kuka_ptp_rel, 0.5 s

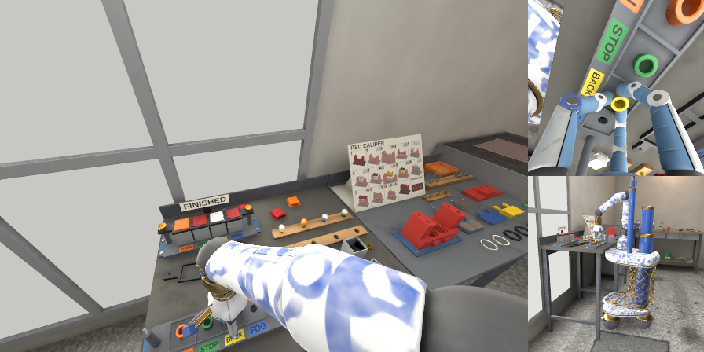R joints -10 -8 39 135 6 53 32, 229 214 896, 0 -1 -100, 98 22 -1, 17, tips 0 -12 143, 19 -2 144, -10 15 143. Torso joints 421. Base. Head -4 34. Camera 28 145 1464, 83 -5 -56, -6 -100 0

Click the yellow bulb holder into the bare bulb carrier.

PTP_REL {A1 0.00, A2 0.13, A3 0.08, A4 -0.24, A5 -0.12, A6 0.17, A7 0.17}
GRIP(28.8)
SET_thumb({thumb_x 0.0, thumb_y -7.1, thumb_z 7.6})
SET_index({index_x 8.3, index_y -1.8, index_z 10.8})
SET_middle({middle_x -3.0, middle_y 8.0, middle_z 10.3})
